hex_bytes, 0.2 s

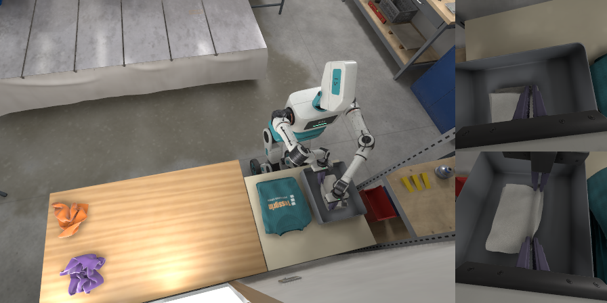R 717 1559 548, 22 88 -42, -96 13 -23, 8. L 758 1561 371, 14 96 -26, -97 8 -23, 8. Base. Camera 1592, 4 90 44, 100 -5 0

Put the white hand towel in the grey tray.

800800800800800800F487FC809809800800800F3D800800800
